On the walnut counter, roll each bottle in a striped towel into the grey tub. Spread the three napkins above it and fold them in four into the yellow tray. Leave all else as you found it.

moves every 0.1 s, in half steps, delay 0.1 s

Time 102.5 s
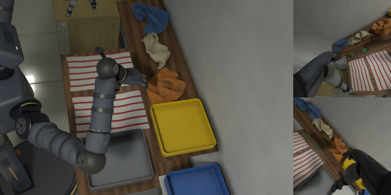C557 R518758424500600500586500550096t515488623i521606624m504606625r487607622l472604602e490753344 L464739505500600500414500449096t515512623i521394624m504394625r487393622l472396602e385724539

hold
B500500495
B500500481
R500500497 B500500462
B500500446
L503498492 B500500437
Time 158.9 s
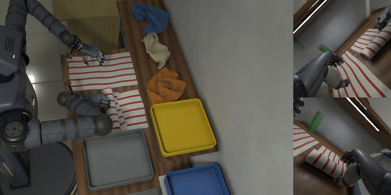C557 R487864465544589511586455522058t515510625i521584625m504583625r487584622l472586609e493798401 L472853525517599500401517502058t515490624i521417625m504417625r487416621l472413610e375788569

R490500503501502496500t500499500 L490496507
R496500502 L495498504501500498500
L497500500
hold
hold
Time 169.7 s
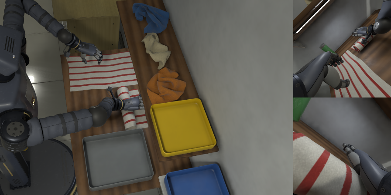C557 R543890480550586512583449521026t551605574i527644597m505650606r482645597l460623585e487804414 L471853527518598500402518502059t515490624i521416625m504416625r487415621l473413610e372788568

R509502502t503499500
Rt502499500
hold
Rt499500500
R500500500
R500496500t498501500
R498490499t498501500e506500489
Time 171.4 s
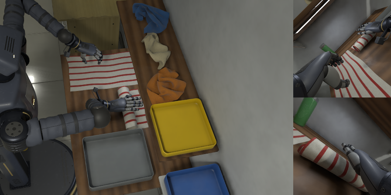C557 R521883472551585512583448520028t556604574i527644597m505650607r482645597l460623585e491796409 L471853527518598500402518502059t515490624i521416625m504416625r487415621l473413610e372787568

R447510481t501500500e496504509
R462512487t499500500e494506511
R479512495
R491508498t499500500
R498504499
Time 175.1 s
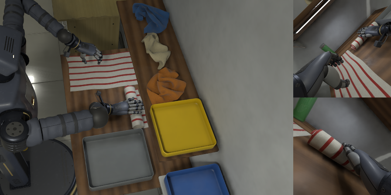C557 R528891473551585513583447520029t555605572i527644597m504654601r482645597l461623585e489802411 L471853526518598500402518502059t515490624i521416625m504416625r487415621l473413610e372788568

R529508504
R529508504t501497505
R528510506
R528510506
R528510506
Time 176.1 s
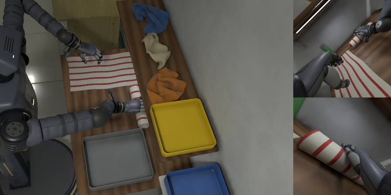C557 R544890477551585513583448519030t555603576i527644597m504653602r482645597l461623585e488803412 L471853526518598500402518502059t515490624i521416625m504416625r487415621l473413610e372788568

R525508506t501499501
R525508506t501500500
R525510506
R525510506t501500500
R526508505t501500499
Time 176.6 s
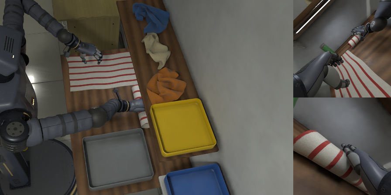C557 R551889478550586513583448520031t556602577i527644597m504653602r482645597l461623585e487805413 L471853526518598500402518502059t515490624i521416625m504416625r487415621l473413610e372788568

R525508503t500501499
R524508505
R522508507t501501498
R520508507
R518508506
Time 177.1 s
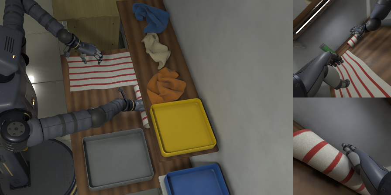C557 R558889480550586512583449520030t556604575i527644597m504653602r482645597l461623585e485809415 L471853526518598500402518502059t515490624i521416625m504416625r487415621l473413610e372788568

R518506506t502500499
R516506505
R515508506t502499500
R514508505
R512508504t499500501
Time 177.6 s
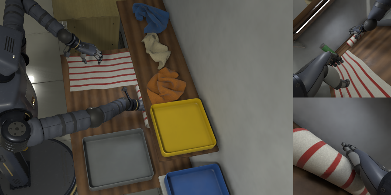C557 R563889481550586512583449520030t558604574i527644597m504653602r482645597l461623585e483813417 L471853526518598500402518502059t515490624i521416625m504416625r487415621l473413610e372788568

R509508504t498500501
R505508504
Rt498500500
R499508502
hold
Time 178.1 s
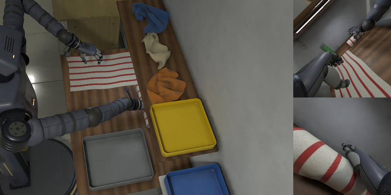C557 R565889482550586512584449520029t555604574i527644597m504653602r482645597l461623585e481814418 L471853526518598500402518502059t515490624i521416625m504416625r487415621l473413610e372788568

hold
R496504502
R493498502
R492490501t500501500e512490484
R490478500498500499500e521482475
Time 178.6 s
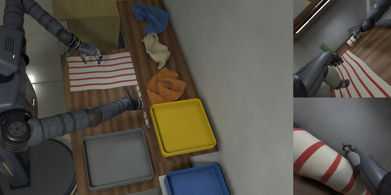C557 R565889482550586512583449520030t555604574i527644597m504653602r482645597l461623585e483813417 L471853527518598500402518502059t515490624i521416625m504416625r487415621l473413610e372788568

R488466499498500503500t501500500e525468469
R483458500497500508500e528460469
R477454501497500515500e529456464
R474452501496500522500e527454463
R473450503494500528500e523462465
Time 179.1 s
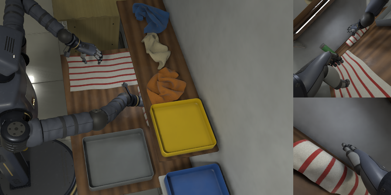C557 R560879482543590510587456521029t556604574i527644597m504653602r482645597l461623585e490803408 L471853527518598500402518502059t515490624i521416625m504416625r487415621l473413610e372787568

R470452503493500530500e518470469
R472456504493498527500e513472480
R476462502493498522500
R483472503495500516500
R490484500496500512500
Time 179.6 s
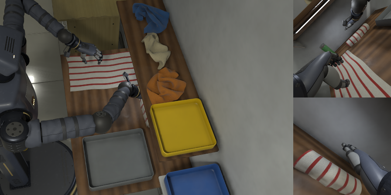C557 R552868482521598505595478524029t556604574i527644597m504653602r482645597l461623585e493795403 L471853526518598500402518502059t515490624i521416625m504416625r487415621l473413610e372787568

R494492501
R498498499500500503500
R500500500
hold
hold
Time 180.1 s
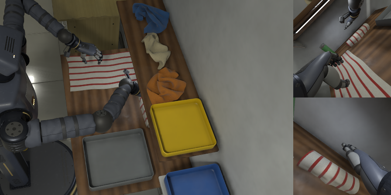C557 R551866482517598504596482524029t556604574i527644597m504653602r482645597l461623585e493794403 L471853527518598500402518502059t515490624i521416625m504416625r487415621l473413610e372787568

Rt510492504i499495505m500498502r500500501
Rt522467520i497488512m500487511r501495506l500499501
Rt513438538i495474522m500472519r503488512l503494507
Rt479416544i496473519m499469517r504473519l507490511
Rt441416529m499472511r504475516l509485513
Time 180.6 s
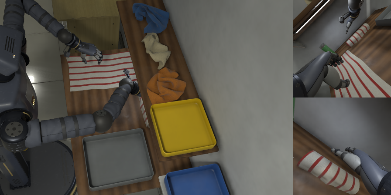C557 R551866483517598504596482524054t576559604i523625614m504632618r484636607l463620590e493795403 L471853527518598500402518502059t515490624i521416625m504416625r487415621l473413610e372787568

Rt450445511i499487506m500482505l507490508
Rt469473498m500488502r501487505
Rt488491497l502497502
Rl501497502
R501504498
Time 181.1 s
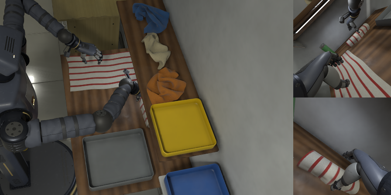C557 R551866483517598504596482524096t516489623i521605625m504606625r487607622l471606601e493795403 L471853527518598500402518502059t515490624i521416625m504416625r487415621l473413610e372787568

R501512498499500502500l501499501
R501524498499500504500
R502532501500500507500e494532508
R503538502500500507500e490544507
R503542500498502506500e487548510
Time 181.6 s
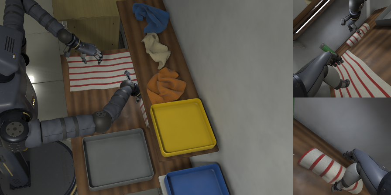C557 R551872483513599503596486524096t515488623i521605625m504606625r487607622l472605602e492798404 L471853527518598500402518502059t515490624i521416625m504416625r487415621l473413610e372788568

R503540500499502504500e486544509
R503538500e485544507
R503530500e488534506
R500526500e490524507
R502516501e492518504
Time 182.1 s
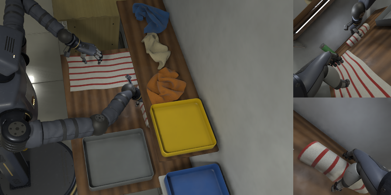C557 R552882483511599503597489523096t515488623i521605625m504606625r487607622l472605602e488810407 L471853527518598500402518502059t515490624i521416625m504416625r487415621l473413610e372787568

R502510501e493514502
R500504500e497508500
hold
hold
hold
hold
